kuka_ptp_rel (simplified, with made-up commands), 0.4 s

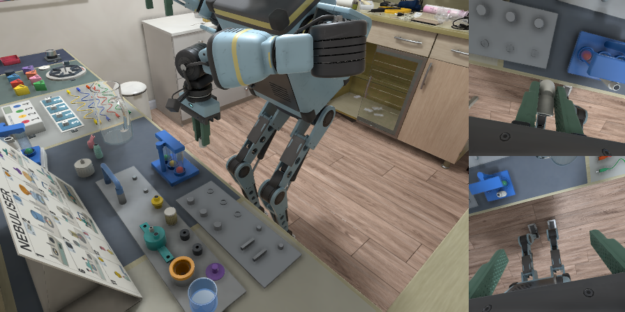R joints 150 33 -77 103 -56 111 -100, 396 -136 433, 0 0 -100, 0 -100 0, 110. L joints 138 39 -111 111 101 -78 69, 473 175 167, -1 2 -100, 2 -100 -2, 21. Torso joints 372. Base. Camera 835 755 613, -51 -62 -60, -78 63 0

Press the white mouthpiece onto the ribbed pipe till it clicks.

R: PTP_REL {A1 -0.29, A2 0.11, A3 -0.12, A4 0.24, A5 -0.14, A6 -0.21, A7 -0.01}
L: PTP_REL {A1 -3.44, A2 -14.07, A3 2.86, A4 -6.85, A5 0.54, A6 0.94, A7 7.51}
L: GRIP(14.8)
SET_torso({t1 1.9})
